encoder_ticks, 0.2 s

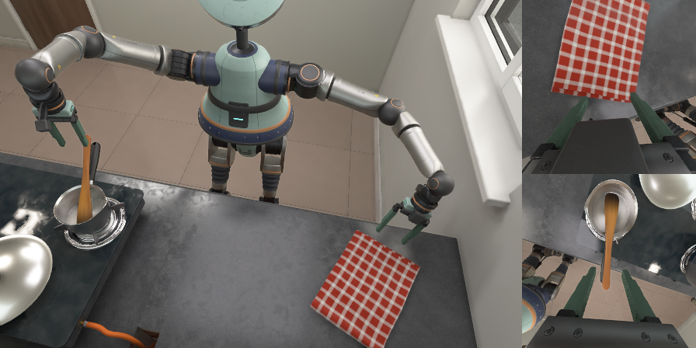R joints 137 44 -123 65 -67 109 -1, 469 -394 359, -4 -10 -99, 26 -96 9, 48. L joints 70 77 -72 57 109 -78 -33, 453 568 95, 27 -29 -92, -20 -95 24, 80. Torso joints 370. Camera 979 199 1014, -60 -8 -80, -16 99 3
3606,2552,645,2792,1284,3286,2035,48,2847,2924,1226,2697,3289,1164,1668,80,370

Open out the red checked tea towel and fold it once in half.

3606,2552,645,2791,1284,3287,2035,48,2926,2885,1119,2675,3270,1186,1616,80,370
